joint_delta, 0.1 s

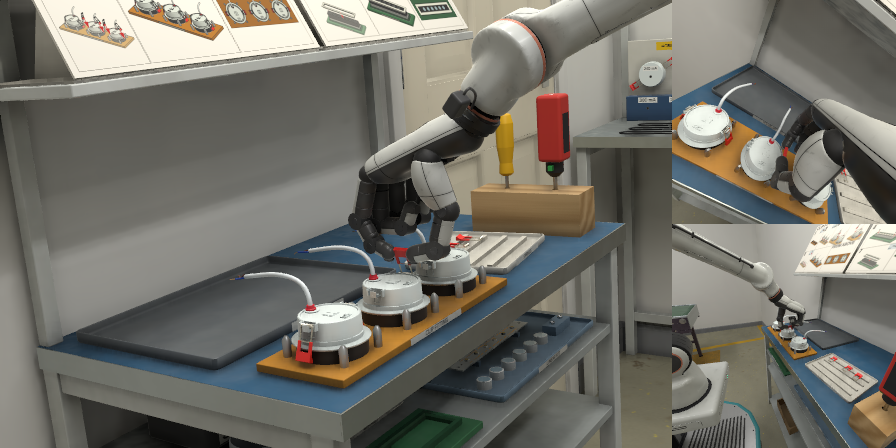R joints -17 -17 129 -8 30 1, 528 167 73, 5 10 -99, 98 18 6, 6, tips 25 45 155, 25 83 157, 9 62 102, -14 57 91, -31 56 82. Torso joints 288. Base. Camera -223 966 372, 72 -66 -22, -69 -72 -9

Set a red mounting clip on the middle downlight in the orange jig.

R510498500514502478498t500501500i500499500m500500500r500500500l500500500 B500500500
